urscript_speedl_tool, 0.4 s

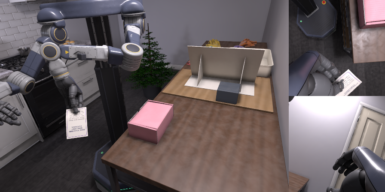R -433 311 463, 85 52 -8, 47 -82 -32, 37, tips 15 21 124, 21 72 125, 3 73 125, -12 73 122, -27 75 109. L -291 373 579, 19 66 -72, -7 -73 -68, 0, tips 15 -39 124, 21 -52 125, 5 -48 125, -13 -47 121, -28 -64 109. Base. Camera 587, -4 49 87, 100 8 0

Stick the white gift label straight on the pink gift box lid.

speedl(in_tool([0.000, 0.000, 0.000, 0.00, 0.00, 0.00]), a=5) # right
rq_move(157) # right
set_thumb([0.000, 0.000, 0.000]) # right
set_index([0.000, 0.000, 0.000]) # right
set_middle([0.000, 0.000, 0.000]) # right
set_ring([0.000, 0.000, 0.000]) # right
set_little([0.000, 0.000, 0.000]) # right
speedl(in_tool([0.000, 0.000, 0.000, 0.00, 0.00, 0.00]), a=5) # left
rq_move(255) # left
set_thumb([0.000, 0.000, 0.000]) # left
set_index([0.000, 0.000, 0.000]) # left
set_middle([0.000, 0.000, 0.000]) # left
set_ring([0.000, 0.000, 0.000]) # left
set_little([0.000, 0.000, 0.000]) # left
set_base([-0.004, -0.058, 0.324])
